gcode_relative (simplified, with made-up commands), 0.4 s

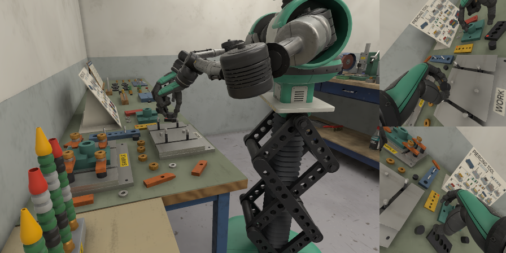R 502 -181 131, 4 2 -100, 94 34 5, 62, tips 15 8 124, 24 85 125, 6 85 125, -10 40 66, -21 39 59. L 441 60 132, 5 -2 -100, -94 34 -6, 21, tips 15 -28 124, 24 -64 125, 6 -64 126, -10 -43 56, -22 -42 51. Base. Camera 302 913 381, 7 -94 -33, -100 -7 -1

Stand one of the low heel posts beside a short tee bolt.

T1 G91 G1 X0.0 Y0.0 Z0.0 A0.0 B0.0 C0.0 S62.3
T2 G91 G1 X0.0 Y0.0 Z0.0 A0.0 B0.0 C0.0 S6.0
M100 (base) -3.1 -20.0 8.9
